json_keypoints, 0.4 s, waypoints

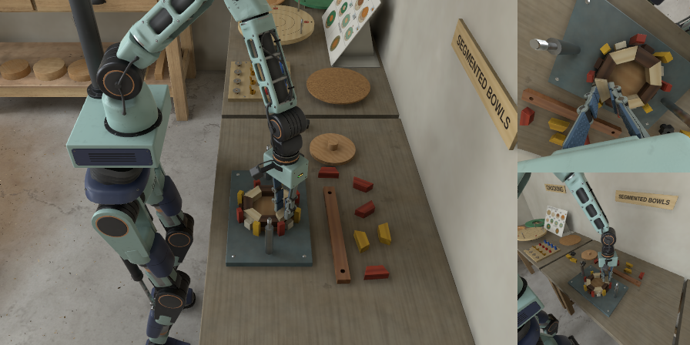R 425 -159 80, 1 0 -100, -71 71 0, 23. Base. Camera 367 -1033 1042, -1 72 -69, 100 0 0
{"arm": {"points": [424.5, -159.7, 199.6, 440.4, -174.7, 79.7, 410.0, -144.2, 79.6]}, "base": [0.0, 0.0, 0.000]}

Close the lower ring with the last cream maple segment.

{"arm": {"points": [424.0, -159.7, 187.4, 436.2, -170.8, 67.4, 413.6, -148.0, 67.3]}, "base": [-0.2, 0.0, 0.000]}
